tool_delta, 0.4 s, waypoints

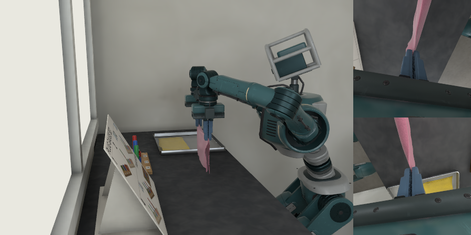R 88 338 1512, 0 100 -5, -99 0 -10, 3. L 108 338 1287, 0 100 3, 100 -1 10, 2. Base. Camera 1357, 0 20 98, 100 1 0

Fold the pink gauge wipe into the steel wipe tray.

R477502500499500500503 L523499502501500500498 B500500500
